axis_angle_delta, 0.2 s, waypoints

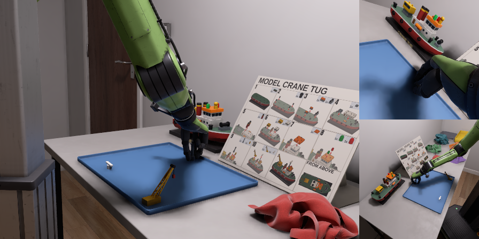R 433 -399 21, 0 0 -100, 80 -60 0, 17, tips 15 31 124, 23 63 125, 7 63 125, -10 40 66. Base. Camera -751 -360 397, 98 0 -22, 1 -100 2

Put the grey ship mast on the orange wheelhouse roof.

position: 0.0 0.0 0.0; gripper: 0.8; thumb: 0.0 0.5 0.0; index: 0.0 -0.4 0.0; middle: 0.0 -0.5 0.0; ring: 0.0 0.0 -0.1
base: 0.0 0.0 0.0
